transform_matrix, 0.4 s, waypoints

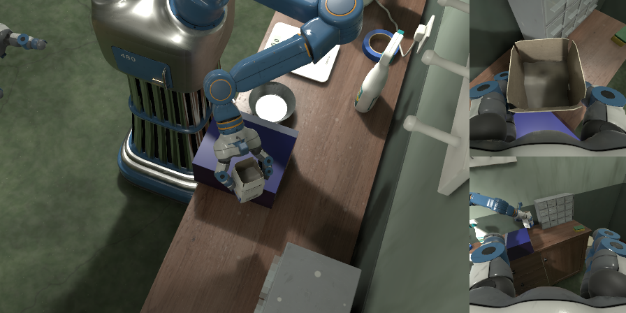R 453 -129 1184, 33 94 -7, 92 -34 -20, 115, tips 0 -72 116, 15 70 117, -15 70 117. L 446 417 1030, 53 52 -67, 70 -72 0, 58, tips 0 40 116, 15 -41 118, -15 -40 117. Camera 886 531 2117, -40 -13 -91, -36 93 2
right matrix: 0.213 0.919 0.332 0.453 -0.003 -0.339 0.941 -0.129 0.977 -0.201 -0.070 1.184; gripper: 0.115; thumb: 0.000 -0.072 0.116; index: 0.015 0.070 0.117; middle: -0.015 0.070 0.117
left matrix: 0.483 0.696 0.531 0.446 0.465 -0.718 0.519 0.417 0.742 -0.004 -0.670 1.030; gripper: 0.058; thumb: 0.000 0.040 0.116; index: 0.015 -0.041 0.118; middle: -0.015 -0.040 0.117

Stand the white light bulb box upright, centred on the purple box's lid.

left matrix: 0.224 0.943 0.248 0.383 0.627 -0.334 0.703 0.390 0.746 -0.001 -0.666 1.031; gripper: 0.043; thumb: 0.000 0.037 0.115; index: 0.015 -0.040 0.117; middle: -0.015 -0.038 0.117
